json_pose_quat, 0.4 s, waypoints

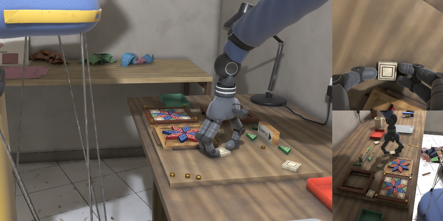R 536 -89 28, -1 0 -100, -96 -26 1, 42, tips 0 -33 159, 15 32 160, -15 31 161. Camera 3 -1044 497, 33 89 -30, 94 -34 3
{"arm": {"position": [0.536, -0.089, 0.028], "rotation": [0.002, 0.795, -0.607, -0.002], "gripper": 0.042, "thumb": [0.000, -0.033, 0.159], "index": [0.015, 0.032, 0.160], "middle": [-0.015, 0.031, 0.161]}}

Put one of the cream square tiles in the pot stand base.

{"arm": {"position": [0.536, -0.088, 0.027], "rotation": [0.001, 0.794, -0.607, -0.002], "gripper": 0.031, "thumb": [0.000, -0.026, 0.159], "index": [0.015, 0.027, 0.160], "middle": [-0.015, 0.026, 0.161]}}
